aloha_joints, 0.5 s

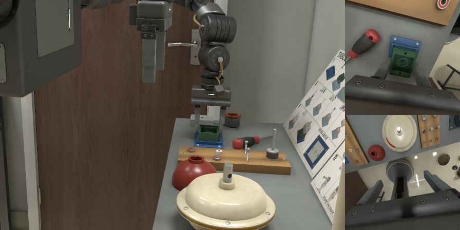R joints 123 22 -93 135 -74 28 -154, 362 -134 294, 0 0 -100, 0 -100 0, 110. L joints 97 43 -122 111 -63 -5 67, 464 314 44, 0 0 -100, -100 -2 0, 58. Torso joints 752. Base. Camera 475 -918 444, -9 95 -29, 99 11 4
[1.690, 0.743, -2.121, 1.943, -1.101, -0.079, 1.174, 0.52, 2.146, 0.391, -1.628, 2.354, -1.293, 0.488, -2.696, 1.00, 0.752, 0.000, 0.000, 0.000]

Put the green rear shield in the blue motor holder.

[1.687, 0.748, -2.121, 1.951, -1.100, -0.091, 1.177, 0.43, 2.147, 0.392, -1.627, 2.356, -1.292, 0.488, -2.694, 1.00, 0.752, 0.000, 0.000, 0.000]
